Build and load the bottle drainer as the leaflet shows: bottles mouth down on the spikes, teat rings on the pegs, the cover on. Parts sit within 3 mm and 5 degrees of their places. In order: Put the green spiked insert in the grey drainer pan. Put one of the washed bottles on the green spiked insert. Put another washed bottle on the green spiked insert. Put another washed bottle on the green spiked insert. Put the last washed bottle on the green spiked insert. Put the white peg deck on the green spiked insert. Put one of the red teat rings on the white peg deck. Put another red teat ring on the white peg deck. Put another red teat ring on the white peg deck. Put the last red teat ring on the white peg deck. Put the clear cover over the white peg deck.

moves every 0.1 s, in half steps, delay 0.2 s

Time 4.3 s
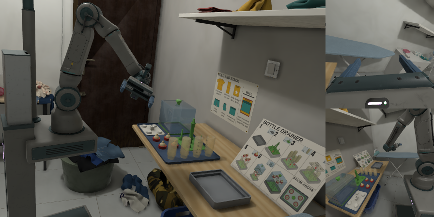C517 R482561483503512401409459492110e418493544

hold
B499500496
B497500487
B493500472
R499500497 B490500457
B486501444
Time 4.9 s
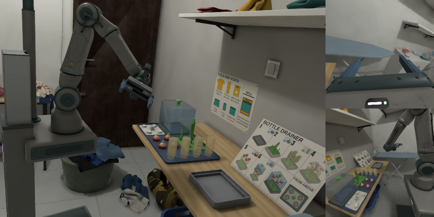C517 R480561479500512401409459495110e417493542

B484501435
R498500499 B482501427
B481501422
B479502418
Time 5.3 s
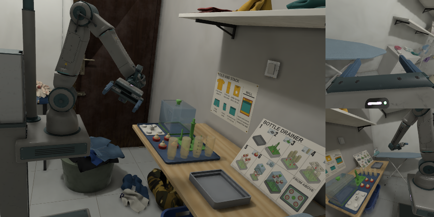C517 R461561458480512403410459513110e413493533

B479502417
B480502419
R500500500 B482501425
B483501433
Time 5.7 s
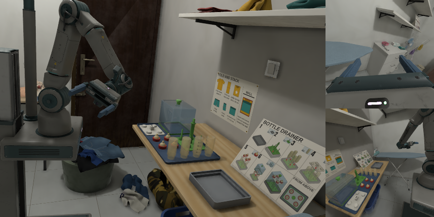C517 R438561440461512409414459531110e406493523

B485501443
B488501453
R502498501 B492501467
B496500481
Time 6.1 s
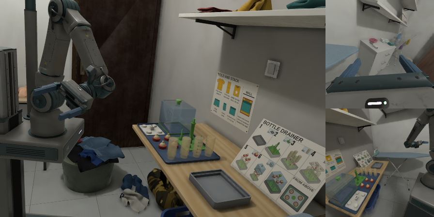C517 R417561429446512417421459545110e399493516

R504500502 B501500494
B513500500
B528500501
B544500500
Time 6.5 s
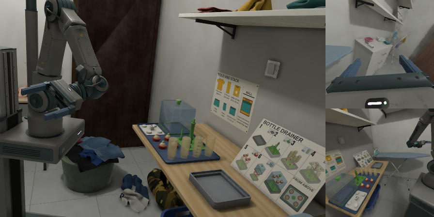C517 R416561428444512418422459548110e399493515

B555500498
B561500498
B561500498
B555500499
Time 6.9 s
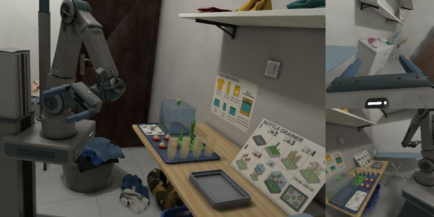C517 R435561427444512418422459548110e419493515

B545500499
B531500499
B515500500
hold
